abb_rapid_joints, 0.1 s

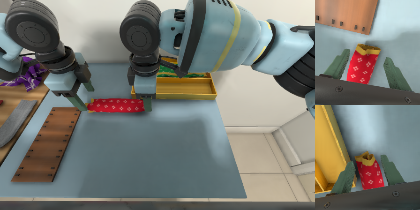R joints 130 9 -86 93 92 -94 -6, 492 28 51, 0 1 -100, -100 0 0, 50. L joints 125 49 -79 113 91 -98 -26, 500 222 53, 1 0 -100, 100 1 1, 66. Torso joints 225. Base. Head 0 54. Camera 242 0 372, 58 0 -81, 0 -100 0
T_ROB_R: MoveAbsJ [129.7,9.0,-85.7,92.7,92.2,-94.2,-5.9], vmax, fine, tool0;
T_ROB_R: g_MoveTo 50.4;
T_ROB_L: MoveAbsJ [124.9,48.7,-79.3,112.7,91.1,-98.1,-25.7], vmax, fine, tool0;
T_ROB_L: g_MoveTo 66.0;
Set_torso [224.7];
Set_base [0.0,0.0,0.0];
Set_head [0.1,54.3];

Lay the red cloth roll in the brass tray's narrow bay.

T_ROB_R: MoveAbsJ [129.1,9.0,-86.0,92.8,91.6,-93.7,-5.9], vmax, fine, tool0;
T_ROB_L: MoveAbsJ [124.3,48.8,-79.5,112.6,90.4,-97.6,-26.0], vmax, fine, tool0;
Set_base [0.0,0.2,0.0];
